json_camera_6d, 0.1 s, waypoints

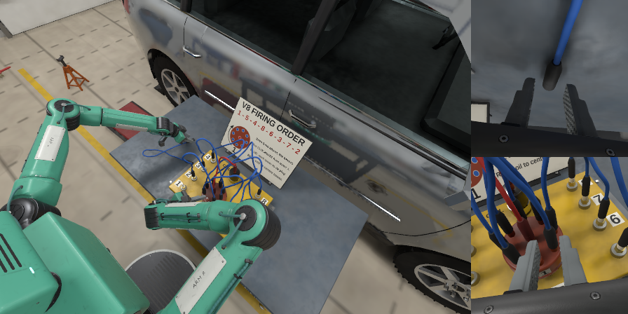R -126 178 860, 65 -8 75, 56 72 -41, 22. L -263 -106 1213, 45 21 87, -50 -75 44, 32. Base. Camera 1023, 6 -53 -85
{"right": {"position": [-0.126, 0.178, 0.860], "rotation": [0.514, -0.687, -0.513, 0.557, 0.722, -0.410], "gripper": 0.022}, "left": {"position": [-0.263, -0.106, 1.213], "rotation": [-0.743, 0.630, 0.226, -0.499, -0.747, 0.440], "gripper": 0.032}, "base": [0.000, 0.000, 0.000]}

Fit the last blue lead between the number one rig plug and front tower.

{"right": {"position": [-0.126, 0.178, 0.861], "rotation": [0.515, -0.688, -0.512, 0.557, 0.722, -0.410], "gripper": 0.022}, "left": {"position": [-0.263, -0.096, 1.232], "rotation": [-0.747, 0.628, 0.218, -0.503, -0.748, 0.432], "gripper": 0.032}, "base": [0.000, 0.000, 0.000]}
